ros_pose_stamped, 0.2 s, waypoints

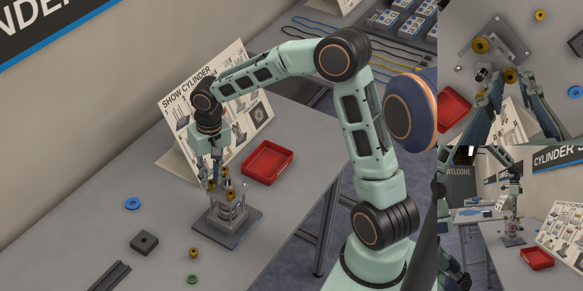R 492 -39 185, -1 0 -100, 50 87 0, 24. Camera -104 858 1289, 40 -62 -67, -85 -53 -1
pose: {position: {x: 0.4919, y: -0.0395, z: 0.1848}, orientation: {x: -0.260, y: -0.966, z: 0.000, w: 0.005}}
gripper: {position: 0.0237}

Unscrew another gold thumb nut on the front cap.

pose: {position: {x: 0.4919, y: -0.0395, z: 0.1852}, orientation: {x: -0.318, y: -0.948, z: 0.000, w: 0.005}}
gripper: {position: 0.0387}
